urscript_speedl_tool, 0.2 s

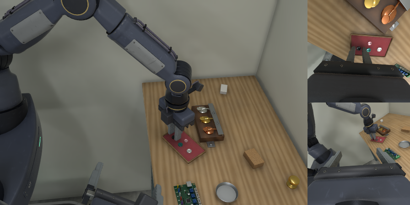R -48 504 318, 3 34 94, 91 38 -16, 110. L 67 718 625, 0 100 0, 59 0 -81, 21. Camera 744, 0 68 73, 100 0 0

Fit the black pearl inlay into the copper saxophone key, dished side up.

speedl(in_tool([0.000, 0.000, 0.000, 0.00, 0.00, 0.00]), a=5) # right
rq_move(0) # right
speedl(in_tool([-0.001, -0.003, 0.007, 0.00, 0.00, 0.00]), a=5) # left
rq_move(206) # left
